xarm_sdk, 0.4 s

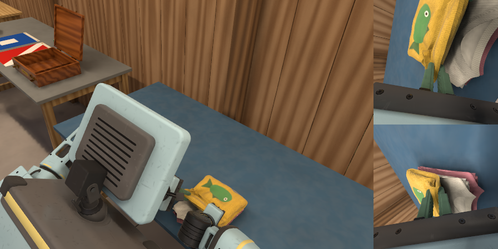R 490 -152 76, 72 16 -67, -68 4 -73, 12. L 493 -14 77, 74 -16 -65, -67 -9 -74, 9. Base. Camera -21 -469 872, 60 54 -58, 69 -73 3
right.set_servo_cartesian([489.8, -151.5, 75.9, -132.6, 8.2, -84.9])
right.set_gripper_position(89)
left.set_servo_cartesian([492.9, -13.8, 76.7, -131.5, -9.9, -93.2])
left.set_gripper_position(71)
base.move(0.0, 0.0, 0.0)

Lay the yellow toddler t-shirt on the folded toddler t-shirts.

right.set_servo_cartesian([487.8, -152.1, 75.0, -132.2, 8.3, -84.9])
right.set_gripper_position(57)
left.set_servo_cartesian([490.2, -13.7, 75.7, -130.9, -9.9, -93.2])
left.set_gripper_position(26)
